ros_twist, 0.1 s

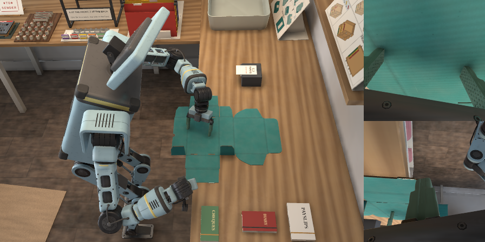R 348 -266 792, 4 59 -81, -97 -18 -17, 0. L 423 66 777, -14 -28 -95, 89 -45 0, 110. Base. Camera 414 -1178 2265, -4 66 -75, 100 -2 -7

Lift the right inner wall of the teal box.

right_twist: {linear: {x: 0.001, y: 0.027, z: -0.128}, angular: {x: 0.00, y: 0.00, z: 0.00}}
right_gripper: {position: 0.000}
left_twist: {linear: {x: 0.000, y: 0.000, z: 0.000}, angular: {x: 0.00, y: 0.00, z: 0.00}}
left_gripper: {position: 0.110}
cmd_vel: {linear: {x: 0.000, y: 0.000}, angular: {z: 0.00}}
